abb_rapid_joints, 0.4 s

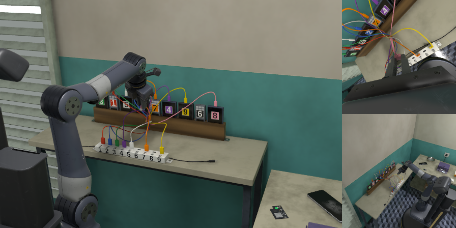R joints 15 4 74 14 76 9, 486 -59 1069, 47 12 -87, -34 -89 -31, 15. Torso joints 305. Base. Camera -868 -686 1639, 87 32 -38, 34 -94 -2
MoveAbsJ [15.1,4.3,74.1,14.3,76.2,9.4], vmax, fine, tool0;
g_MoveTo 14.6;
Set_torso [305.3];
Set_base [0.0,0.0,0.0];

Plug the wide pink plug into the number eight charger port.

MoveAbsJ [21.1,-2.9,92.8,16.4,57.1,-12.5], vmax, fine, tool0;
g_MoveTo 0.4;
Set_base [-0.1,0.0,0.0];
